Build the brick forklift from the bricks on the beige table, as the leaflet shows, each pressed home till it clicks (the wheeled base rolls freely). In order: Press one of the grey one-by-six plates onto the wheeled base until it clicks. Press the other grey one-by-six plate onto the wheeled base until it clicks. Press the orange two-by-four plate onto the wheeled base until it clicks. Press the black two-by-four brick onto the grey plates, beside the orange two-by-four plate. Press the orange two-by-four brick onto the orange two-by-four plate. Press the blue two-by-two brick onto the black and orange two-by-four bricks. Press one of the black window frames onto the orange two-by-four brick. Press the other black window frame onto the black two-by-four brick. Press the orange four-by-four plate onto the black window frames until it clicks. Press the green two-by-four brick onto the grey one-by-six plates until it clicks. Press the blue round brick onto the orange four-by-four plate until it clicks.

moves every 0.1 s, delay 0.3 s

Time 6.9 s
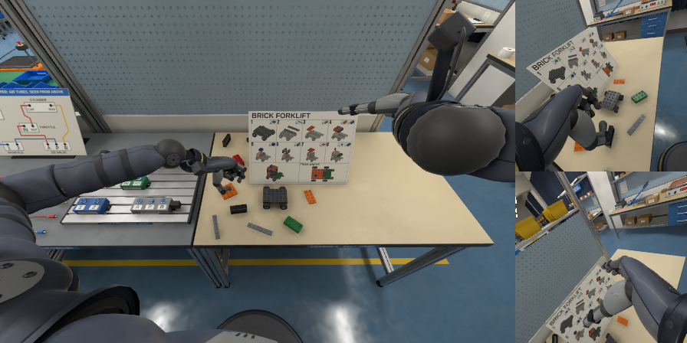C550 R556556340463548580592504540096t515488623i521606624m504606625r487607622l472604602e623528262 L480634343526594480424507435014t517473606i518432608m506456574r490460567l479461560e383577294 E515550

L479544489506515506500
L481541489505513505500
L484536490503511504500
L488530493503509503500
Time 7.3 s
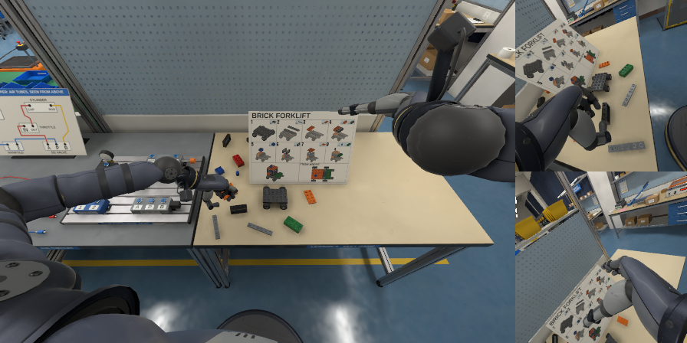C550 R556556340463548580592504540096t515488623i521606624m504606625r487607622l472604602e623528262 L469656337510598485409503459014t517473606i518432608m506456574r490460567l479461560e383580291 E515550

L491524495502506502500
L495515496501504501500
hold
L500500500
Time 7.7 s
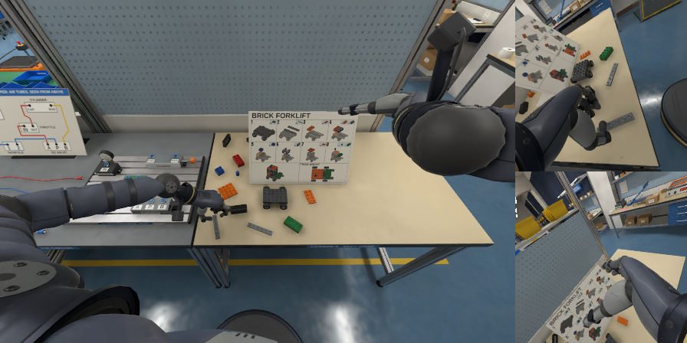C550 R556556340463548580592504540096t515488623i521606624m504606625r487607622l472604602e623528262 L463668334504599488404501471014t517473606i518432608m506456574r490460567l479461560e384585290 E515550

hold
hold
hold
R499501499500500501500
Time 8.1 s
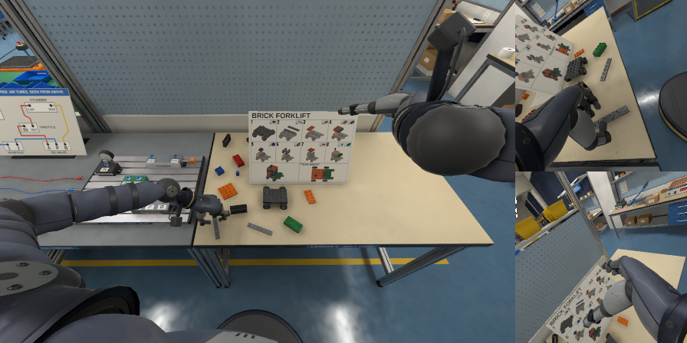C550 R556556340463548580592504540096t515488623i521606624m504606625r487607622l472604602e623528262 L462671334503599489404500473014t517473606i518432608m506456574r490460567l479461560e384585290 E515550

R496503499499499503500
R493506499498497505500
R489509499497496507500
R486511498497495510500
R482513497496494513500e502515503
R478515495494494515500e504519504
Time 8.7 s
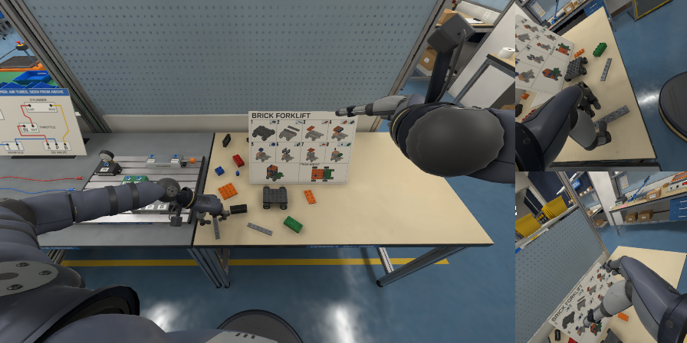C550 R553559339457547577590512542096t515488623i521606624m504606625r487607622l472604602e623530263 L462671334503599489404500473014t517473606i518432608m506456574r490460567l479461560e384585290 E515550

R475516493493493517500e502520504
R472516491493492520500e503521502
R470514489492492523500e504524501
R469512486490492526500e503527500
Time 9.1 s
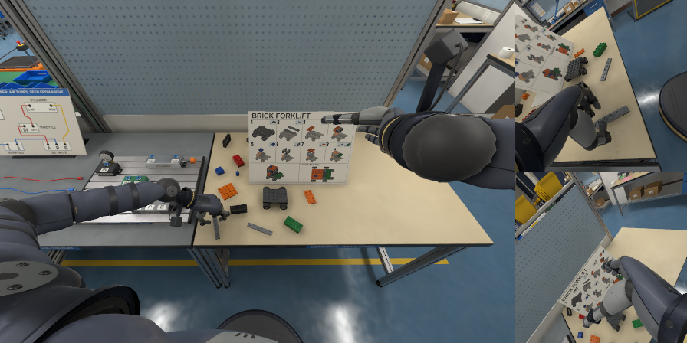C550 R542565337440542569580535548096t515488623i521606624m504606625r487607622l472604602e624537264 L462671334503599489404500473014t517473606i518432608m506456574r490460567l479461560e384585290 E515550

R468510484489492528500e504527498
R468506483488493530500e503530497 Le500501500
R469501481487493532500e504533495
R472497480486493534500e503533492
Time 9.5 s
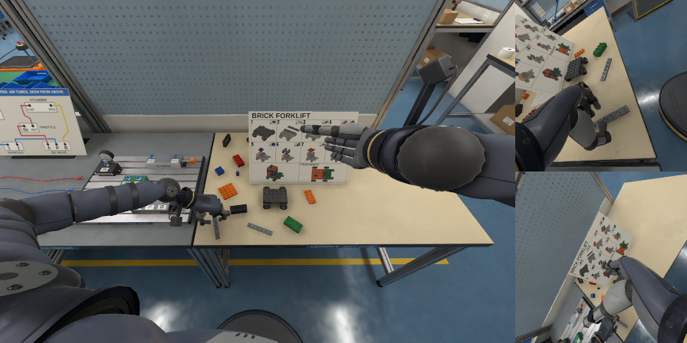C550 R530569332422526557558564549096t515488623i521606624m504606625r487607622l472604602e625548265 L462671334503599489404500473014t517473606i518432608m506456574r490460567l479461560e384585290 E515550

R476492480485494536500e502534490 Le500497502
R480486481484495538500e501535488
R485481482483496539500e500535486
R492479484482496539500e499535483
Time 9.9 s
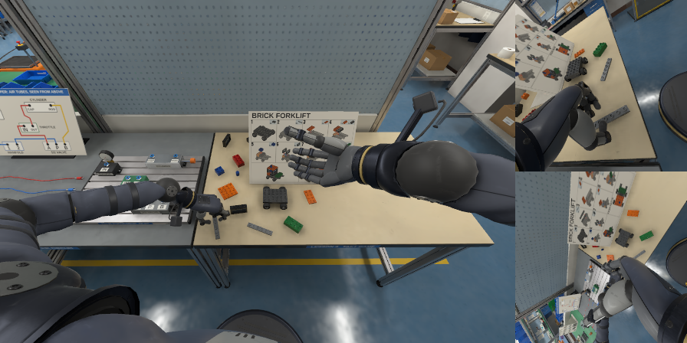C550 R515567322412490546507594534096t515488623i521606624m504606625r487607622l472604602e626563262 L462671334503599489404500473014t517473606i518432608m506456574r490460567l479461560e384585290 E515550

R498478487481497539500e499535481
R502482490480497539500e496535480
R504490493478497537500e493536481
R504498496475496535500e489538482
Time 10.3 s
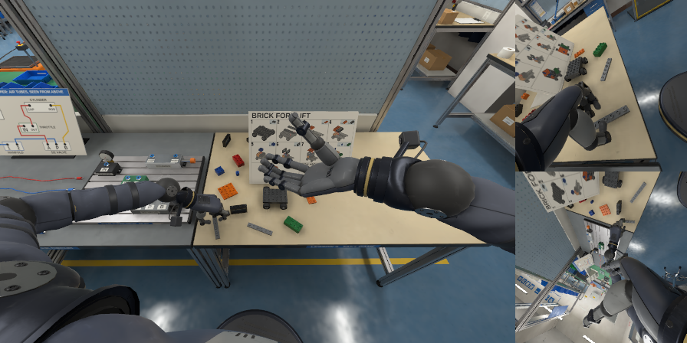C550 R511557315427454550450587507096t515488623i521606624m504606625r487607622l472604602e626578256 L462671334503599489404500473014t517473606i518432608m506456574r490460567l479461560e384584291 E515550

R504504498473496533500e485539481
R506508501473497532500e483538478
R509512504472499533500e482537475
R513515507472500533500e481535473
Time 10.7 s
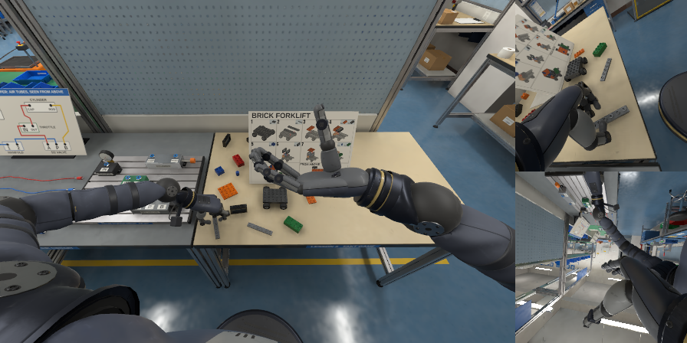C550 R514554314453444568414545477096t515488623i521606624m504606625r487607622l472604602e621595247 L462671334503599489404500473014t517473606i518432608m506456574r490460567l479461560e384584290 E515550

R517518508473502532500e480532470
R520523509473504531500e479529467
R522528509473504530500
R523533508473505529500
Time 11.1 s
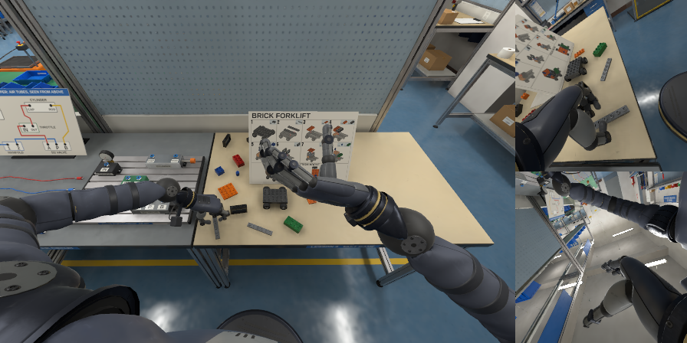C550 R521562318478460589405487470096t515488623i521606624m504606625r487607622l472604602e613609235 L462671334503599489404500473014t517473606i518432608m506456574r490460567l479461560e384584291 E515550

R523537506474507528500e481516464
R523541504475508526500e479514463
R523545500475509525500e479511462
R522546497476509523500e480508464
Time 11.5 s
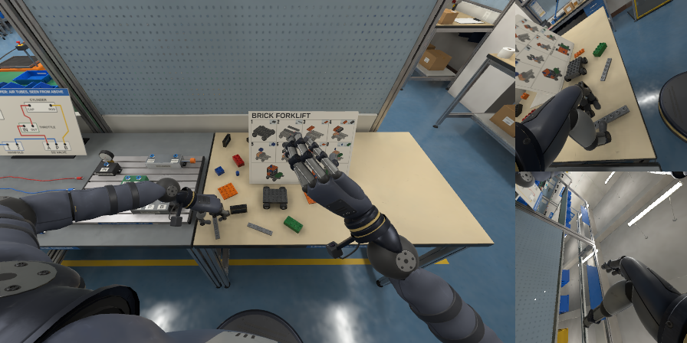C550 R530575322494490599419443489096t515488623i521606624m504606625r487607622l472604602e604619219 L462671334503599489404500473014t517473606i518432608m506456574r490460567l479461560e384584291 E515550

R520546493477509521500e481505466
R517546490478510520500e483502467
R515544487480510518500e483499469
R514542486482509516500e484498471
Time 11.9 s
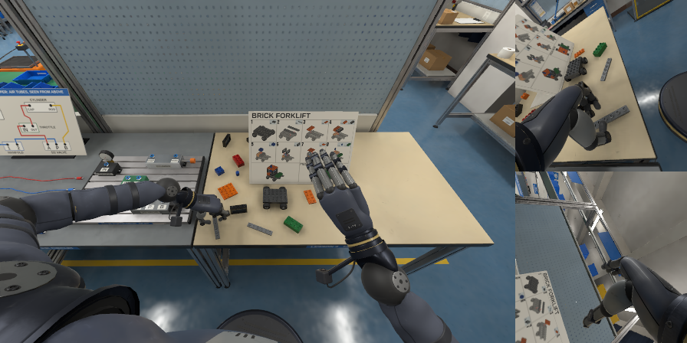C550 R542598321504531595450419529096t515488623i521606624m504606625r487607622l472604602e595623203 L462671334503599489404500473014t517473606i518432608m506456574r490460567l479461560e384584291 E515550

R511539484483508515500e486497474
R509535483484508513500e488496477
R508531484486507511500e489495480
R506527485488506509500e491496483
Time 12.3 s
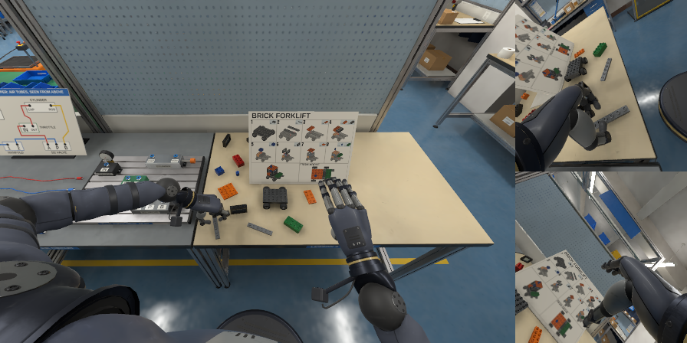C550 R548616315504555583474420554096t515488623i521606624m504606625r487607622l472604602e588622190 L462671334503599489404500473014t517473606i518432608m506456574r490460567l479461560e384584291 E515550

R505523486490505507500e492496486
R504518488492504506500e494496488
R502513491494503505500
R501508494496502503500
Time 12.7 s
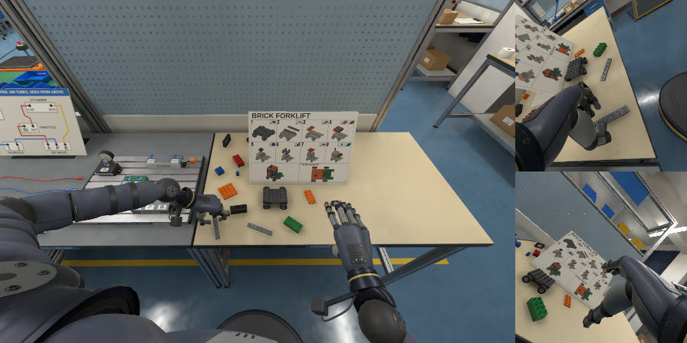C550 R551631307501572569494431572096t515488623i521606624m504606625r487607622l472604602e584620182 L462671334503599489404500473014t517473606i518432608m506456574r490460567l479461560e384584291 E515550

R501504497498501501500
hold
hold
hold
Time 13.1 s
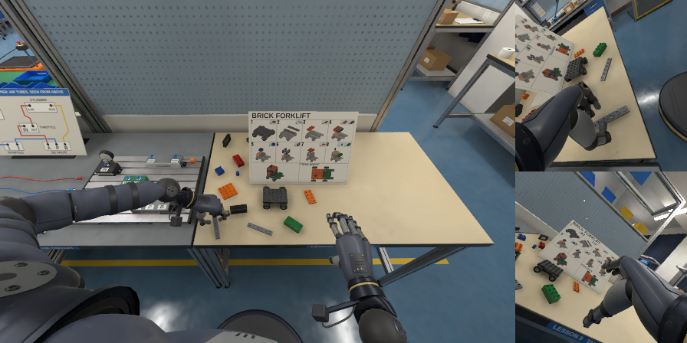C550 R551636303499577564500436577096t515488623i521606624m504606625r487607622l472604602e583619180 L462671334503599489404500473014t517473606i518432608m506456574r490460567l479461560e384584291 E515550

L499498500
L499496500
L500499500
L500503500501500501500
L500504500
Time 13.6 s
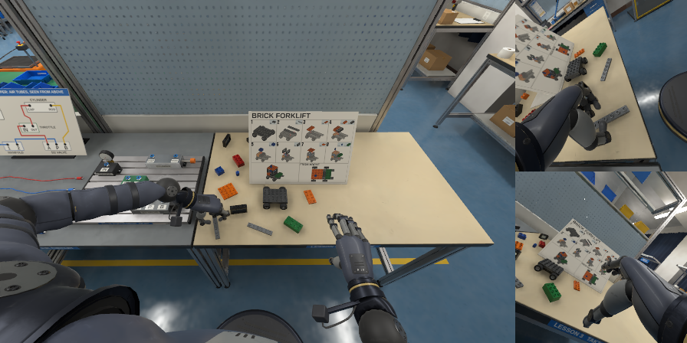C550 R551636303500577564500436577096t515488623i521606624m504606625r487607622l472604602e583619180 L462670334503599489404500473014t517473606i518432608m506456574r490460567l479461560e384584290 E515550

L500501500500500500500
hold
hold
hold
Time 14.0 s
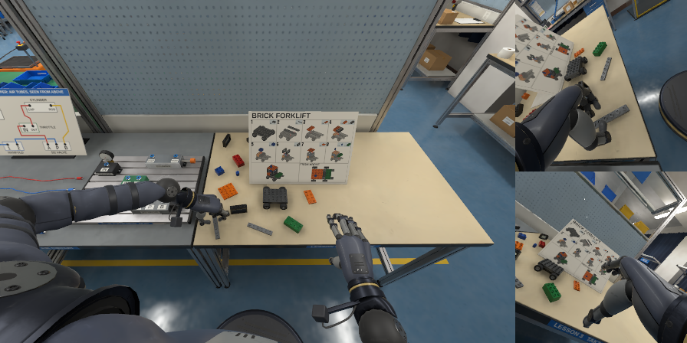C550 R551636304500577564500436577096t515488623i521606624m504606625r487607622l472604602e583619180 L462671334503599490404500473014t517473606i518432608m506456574r490460567l479461560e384584290 E515550

L501505497
L502511495
L502515496
L502516498
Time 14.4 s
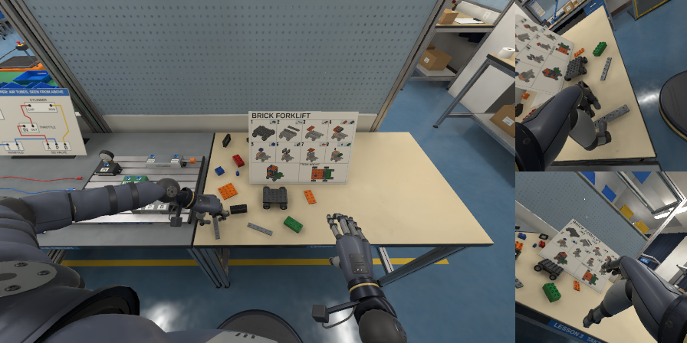C550 R551636304500577564500436577096t515488623i521606624m504606625r487607622l472604602e583619180 L462673333503599489404500473014t517473606i518432608m506456574r490460567l479461560e384585290 E515550

L501513499
L500509500
L500504500
Li499499501
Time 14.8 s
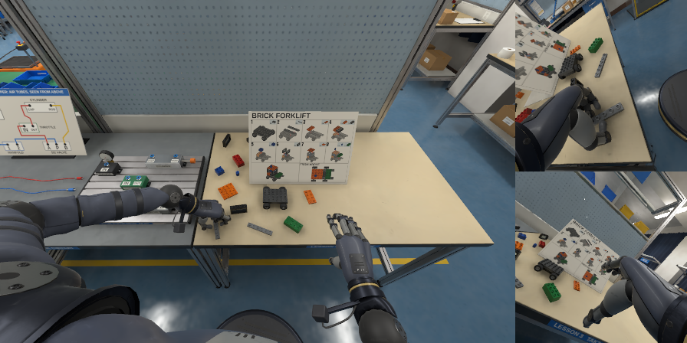C550 R551636304500577564500436577096t515488623i521606624m504606625r487607622l472604602e583619180 L463678332503599489404500473014t517473606i518433607m506456574r490460567l479461560e386588290 E515550

Lt500501501
hold
Lt500500501i500500501
L499502500
L499501500t500497501i500503501
Lt500495501i500504501
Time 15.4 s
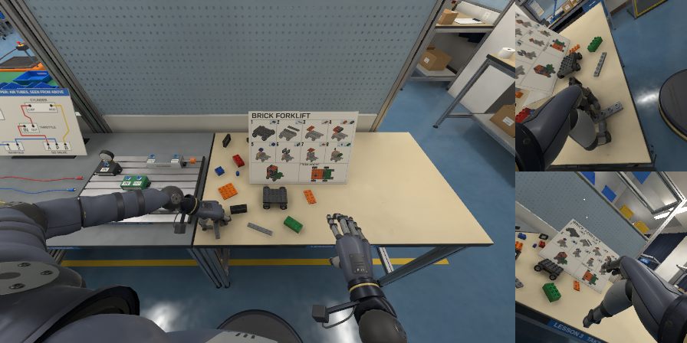C550 R551636304500577564500436577096t515488623i521606624m504606625r487607622l472604602e583619180 L463678332503599490404500473013t517473606i518433607m506456574r490460567l479461560e386589291 E515550

L500501499i500505500
R500500500 L500501499t500497500i500505500
Li500505500
Lt500498500i500505500
Lt500501500i500501500
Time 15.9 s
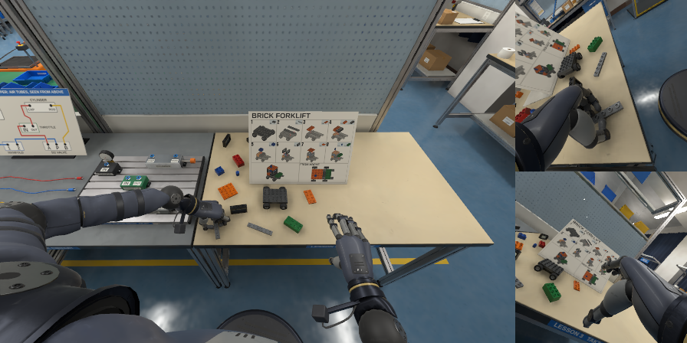C550 R551636304500577564500436577096t515488623i521606624m504606625r487607622l472604602e583619180 L463678332503599489404500473006t517468606i518439608m506456574r490460567l479461560e386588290 E515550

Lt500500499i500502499m500500499r500500499l500500499
Lt501497498i501504498m500500497r500500497l500500497
Lt501495498i501505498
Li501504498m500500497r500500497l501500497
Lt501494498i501506498m500500497r500500497
Lm500500497r500500497l500500498
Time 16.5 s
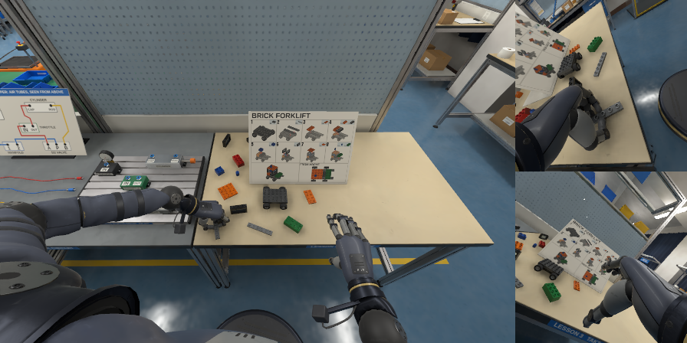C550 R551636303500577564500436577096t515488623i521606624m504606625r487607622l472604602e583619180 L463678332503599489404500473004t518468606i518441607m506456572r490460564l479461558e386588290 E515550

Lm500500497r500500497l500500498
Lm500500497r500500497l500500498
hold
Lm500500497r499499498l500499498
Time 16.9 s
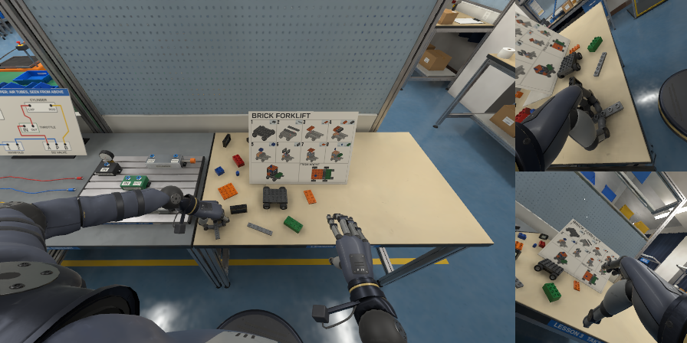C550 R551636303500577564500436577096t515488623i521606624m504606625r487607622l472604602e583619180 L463678332503599489404500473004t518467606i519441608m506456568r491460561l479461555e386588290 E515550

hold
hold
L500497500m500499498r500499499l500499499
L500493500
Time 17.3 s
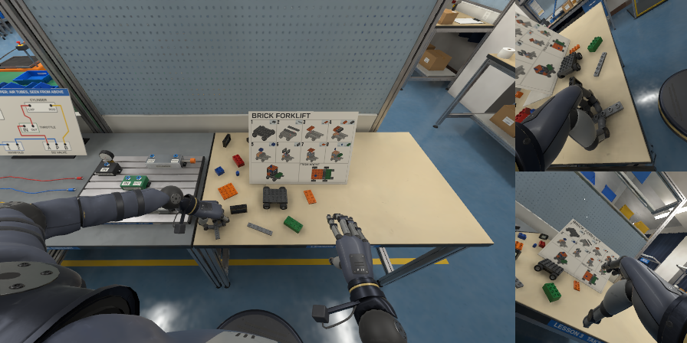C550 R551636303500577564500436577096t515488623i521606624m504606625r487607622l472604602e583619180 L463678332503599489404500473004t518467606i519441608m506456565r490460558l479460552e386588290 E515550

L500491500
L500489500t500495497i501506496r500499499l500499499
L503484501500499500500
L506480502500497500500
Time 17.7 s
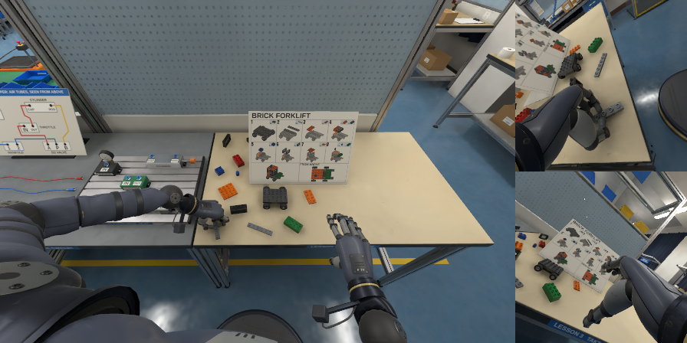C550 R551636303500577564500436577096t515488623i521606624m504606625r487607622l472604602e583619180 L463676332503599489404500473004t518467606i519441608m506455563r490459557l478459551e385587290 E515550

L512481504500492500500
L517484507500486500500
L523486508499483500500
L528487510499481500500
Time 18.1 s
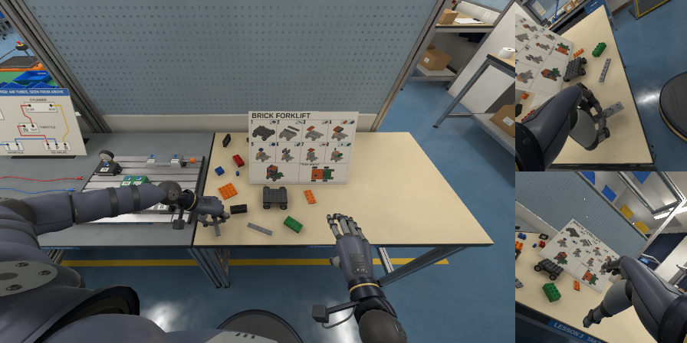C550 R551636303500577564500436577096t515488623i521606624m504606625r487607622l472604602e583619180 L465668333503599490406500467004t518467606i518441608m506455562r490458556l478458551e384584291 E515550

L531490512500481500500
L532492512500481500500
L533493512500481500500
L534495513501480500500
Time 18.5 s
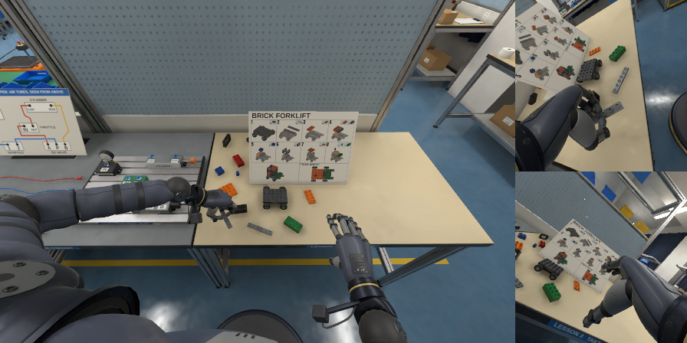C550 R551636303500577564500436577096t515488623i521606624m504606625r487607622l472604602e583619180 L475663337505599490416499446004t518467606i518441608m506455562r490458556l478458551e388588293 E515550

L535496513501480500500
L535497513500481500500
L535499513500481500500e538524508
L534500513500481500500e541522508
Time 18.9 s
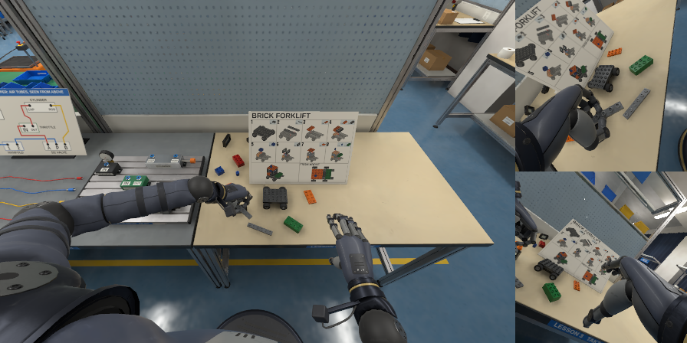C550 R551636303500577564500436577096t515488623i521606624m504606625r487607622l472604602e583619180 L492661343509599492438499422004t518467606i518441608m506455562r490458556l478458551e400600295 E515550

L534501513500481500500e544521506
L534502512500481500500e546520505
L532504511501481501500e546516503
L530505511501481501500
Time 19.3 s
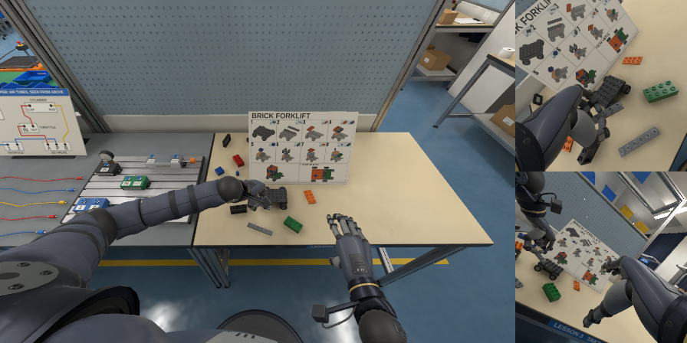C550 R551636303500577564500436577096t515488623i521606624m504606625r487607622l472604602e583619180 L507660349511599495463499407004t518467606i518441608m506455562r490458556l478458551e417610299 E515550

L527506510500483500500
L522508508500486500500
L515509505501491500500
L510509503
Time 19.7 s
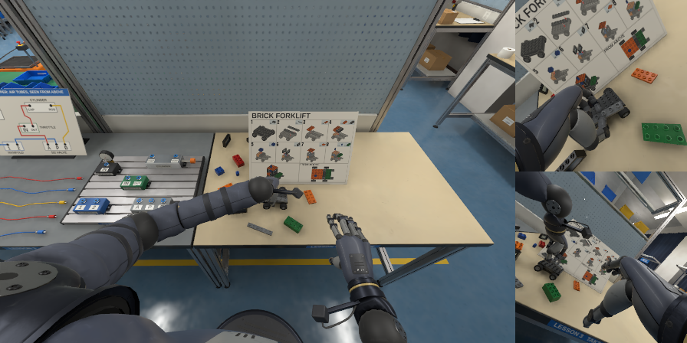C550 R551636303500577564500436577096t515488623i521606624m504606625r487607622l472604602e583619180 L519662354511599497488499401004t518467606i518441608m506455562r490458556l478458551e437616299 E515550

L504506501
L501502500
hold
L500500500
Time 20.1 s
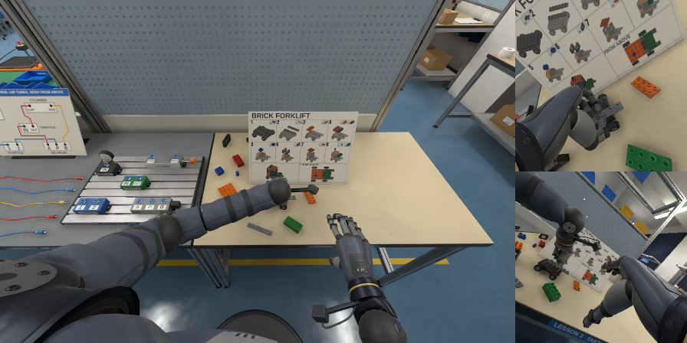C550 R551636303500577564500436577096t515488623i521606624m504606625r487607622l472604602e583619180 L525666356511599499499499400004t518467606i518441608m506455562r490458556l478458551e445617299 E515550

hold
hold
L500501500498502497500
L499503500497504495500
L499505500498503495500
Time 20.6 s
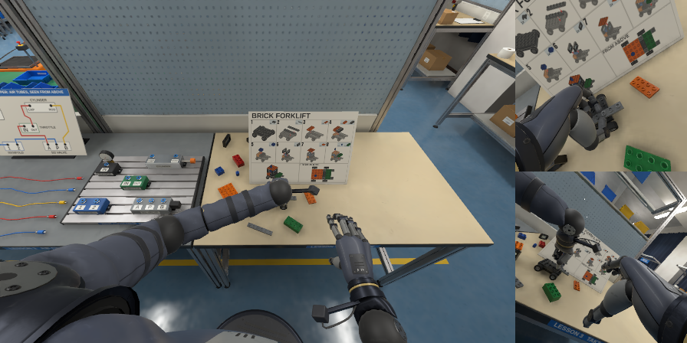C550 R551636303500577564500436577096t515488623i521606624m504606625r487607622l472604602e583619180 L526666356512599499498499400004t518467606i518441608m506455562r490458556l478458551e445617299 E515550

L500505500
L499504500
hold
L500500500
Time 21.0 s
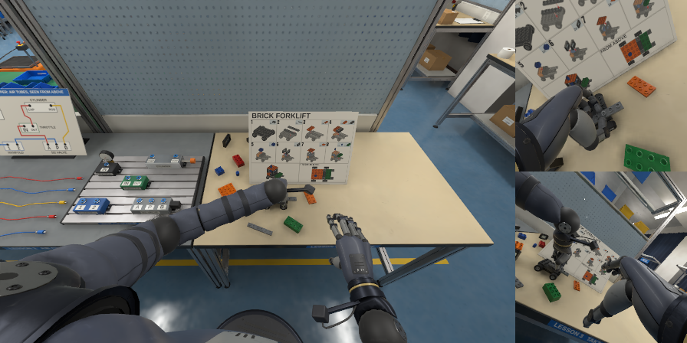C550 R551636303500577564500436577096t515488623i521606624m504606625r487607622l472604602e583619180 L526668356517598496494497400004t518467606i518441608m506455562r490458556l478458551e442618298 E515550

hold
hold
L500498500
hold
hold
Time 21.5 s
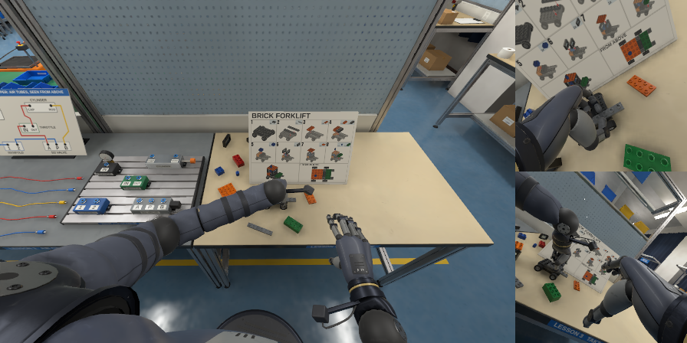C550 R551636303500577564500436577096t515488623i521606624m504606625r487607622l472604602e583619180 L526668356517598496494497400004t518467606i518441608m506455562r490458556l478458551e442618298 E515550

L500501500
L500502500
L500502500
hold
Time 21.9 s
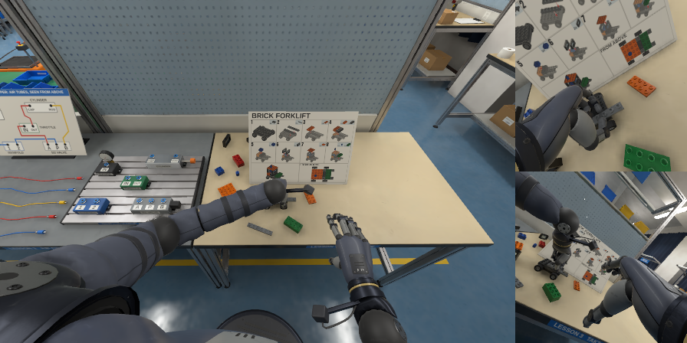C550 R551636303500577564500436577096t515488623i521606624m504606625r487607622l472604602e583619180 L526668356517598496494497400004t518467606i518441608m506455562r490458556l478458551e442618298 E515550

hold
hold
hold
hold
Lt499497499i500503499
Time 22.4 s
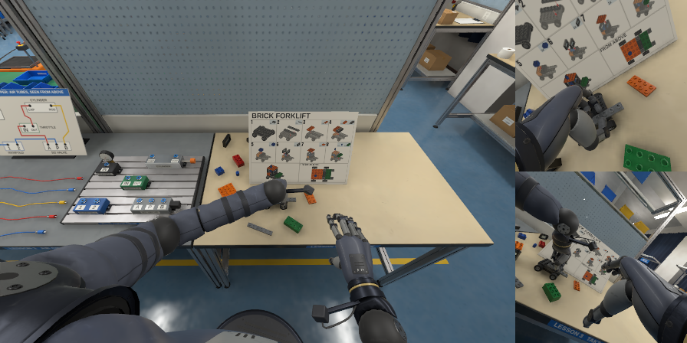C550 R551636303500577564500436577096t515488623i521606624m504606625r487607622l472604602e583619180 L526668356517598496494497400004t518467606i518441608m506455562r490458556l478458551e442618298 E515550

Lt500501500i500501500
Lt500502500i500498500
Lt500503501i500497500
Lt500503500i499495500m500500501r500500501l500500501
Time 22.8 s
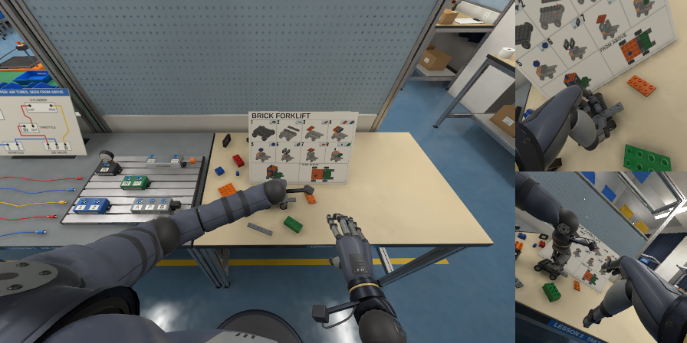C550 R551636303500577564500436577096t515488623i521606624m504606625r487607622l472604602e583619180 L526668356517598496494497400004t518467607i518441608m506455562r490458556l478458551e442618298 E515550

Lm500501506r500500503l500502504
Lr500501503l501503504
Lm500500506r500502507l500501503
Lm500500506r500501505l500500502
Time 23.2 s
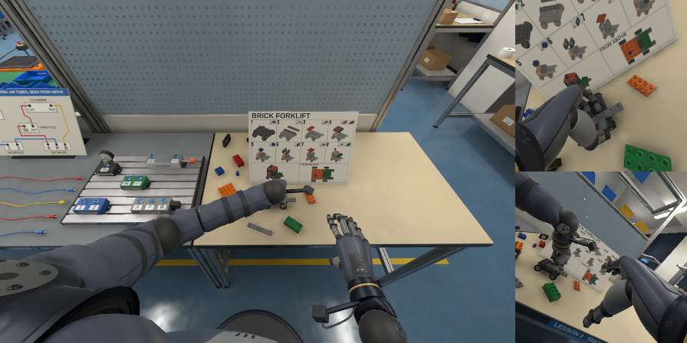C550 R551636303500577564500436577096t515488623i521606624m504606625r487607622l472604602e583619180 L525669356517598496494497400009t518471607i518437607m506455563r490458557l478458551e442618298 E515550

L500499500m500500505r500500504
Lr500500502l501500502
Lr500500502
L500498500m500500501l500500502
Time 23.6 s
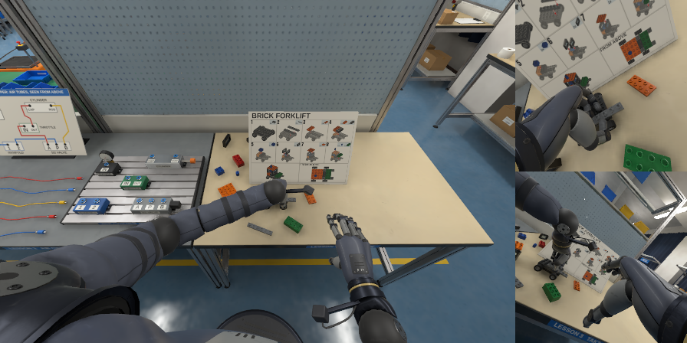C550 R551636303500577564500436577096t515488623i521606624m504606625r487607622l472604602e583619180 L526669356517598496494497400010t518471606i518436608m506457573r490460564l478460556e442618298 E515550

L500495500l500500502
L500492500
L500491500
L498492500500500503500t500495500i501505500l501501501
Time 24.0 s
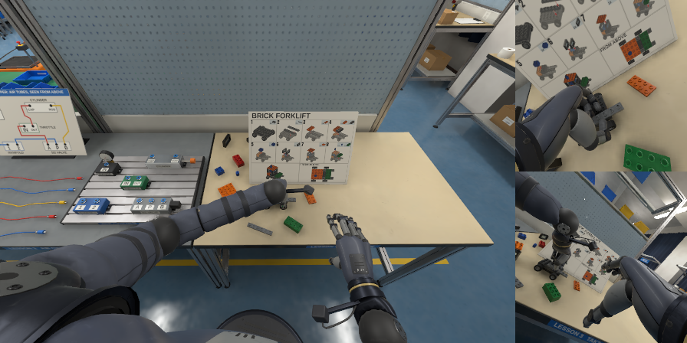C550 R551636303500577564500436577096t515488623i521606624m504606625r487607622l472604602e583619180 L526668356517598496494497400010t518471606i518436608m506457574r490460566l478460558e442618298 E515550

L494496501501500508500
L492500501503500511500i501505500e504495507
L492502501503500511500i500505500
L494501501502499509500t499498500i500505500
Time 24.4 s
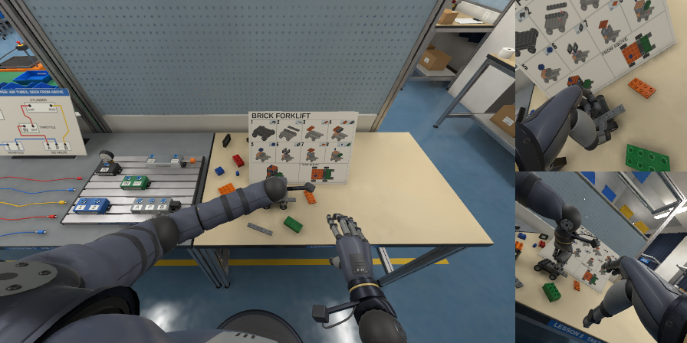C550 R551636303500577564500436577096t515488623i521606624m504606625r487607622l472604602e583619180 L524664356512599497495497400005t518468607i518439608m506457574r490460566l479461560e443617300 E515550

L497500500i500505500
Lt500497500i501505500
Lt500497500
Lt500496500
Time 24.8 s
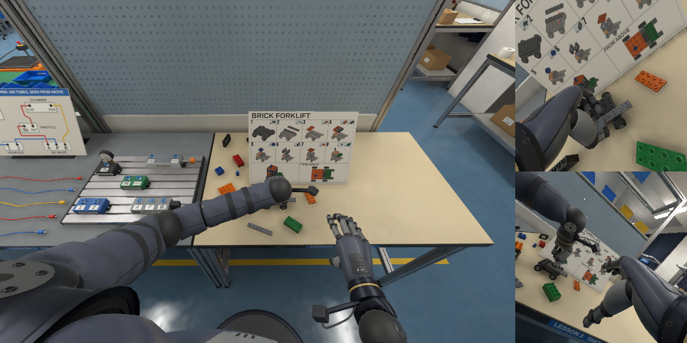C550 R551636303500577564500436577096t515488623i521606624m504606625r487607622l472604602e583619180 L521665356500600500496500400000t517465607i519445608m506457574r490460566l479461560e444615301 E515550

Lt500496500i500501500
Lt500496500
Lt500500499i500501499
Lt500498498i500504498m500500499r500500499l500500499
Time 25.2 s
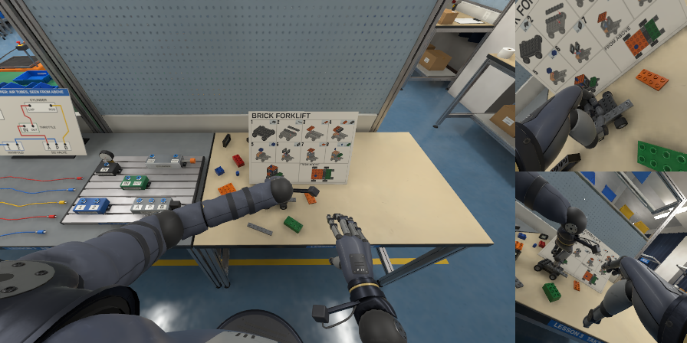C550 R551636303500577564500436577096t515488623i521606624m504606625r487607622l472604602e583619180 L521665356500600500496500400000t517462607i519448608m506457574r490460566l479461560e444616301 E515550

L500502500m500500497r500500497l500500498
L500506500m500500497l500500497
L500509499m500500497r500500497
L500508499m500500497r500499498l500499498
L499508500r500499498
